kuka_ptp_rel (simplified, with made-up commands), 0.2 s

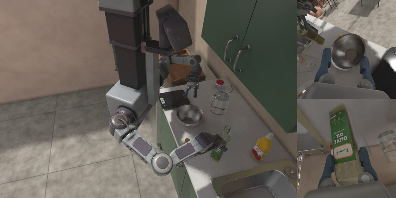R joints 76 20 105 85 54 16 -95, 489 30 157, 39 57 -72, -83 56 -1, 62. L joints 132 114 58 122 82 -41 -13, 229 296 178, 11 -81 -57, -79 28 -55, 72. Torso joints 602. Base. Camera 439 -660 1101, -34 62 -71, 89 46 -3

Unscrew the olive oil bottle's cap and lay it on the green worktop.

R: PTP_REL {A1 0.07, A2 -0.03, A3 -0.06, A4 -0.12, A5 -0.05, A6 -0.08, A7 -0.05}
R: GRIP(72.0)
L: PTP_REL {A1 0.04, A2 -0.08, A3 -0.08, A4 -0.05, A5 -0.10, A6 0.01, A7 0.03}
